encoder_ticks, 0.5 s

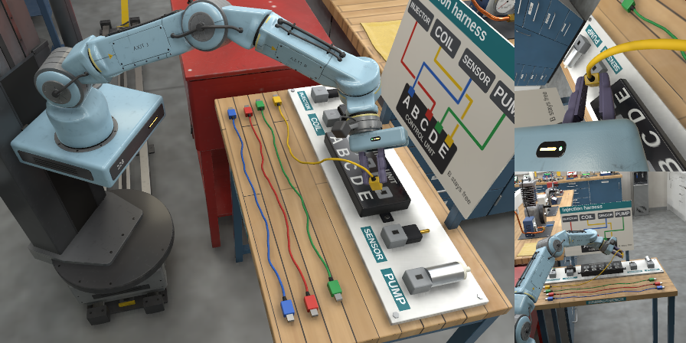R joints -14 61 -25 50 -55 66 -79, 811 -86 123, 35 -75 -57, -90 -8 -44, 19. Torso joints 429. Base. Camera 785 -687 744, -22 64 -73, 95 33 1
1890,2737,1769,2612,1426,2796,1153,19,429,0,0,2048

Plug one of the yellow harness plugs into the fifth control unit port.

1826,2716,1793,2716,1348,2710,951,0,429,0,0,2048
